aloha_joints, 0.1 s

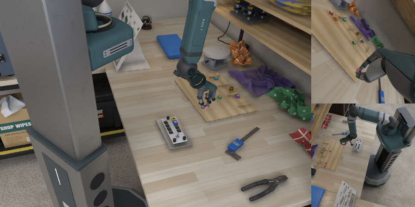R joints 30 75 113 -46 -7, 443 -213 71, -3 -7 -100, 91 -42 1, 4, tips 15 32 124, 16 57 126, 7 44 64. Torso joints 860. Base. Camera -430 -616 761, 64 49 -59, 62 -79 2
[0.532, 1.309, 1.974, -0.799, -0.128, 0.04, 0.015, 0.032, 0.124, 0.016, 0.057, 0.126, 0.007, 0.044, 0.064, 0.860, 0.000, 0.000, 0.000]

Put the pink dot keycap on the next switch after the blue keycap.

[0.579, 1.327, 2.115, -0.950, -0.113, 0.00, 0.016, 0.043, 0.121, 0.018, 0.046, 0.122, 0.007, 0.045, 0.062, 0.860, 0.000, 0.000, 0.000]
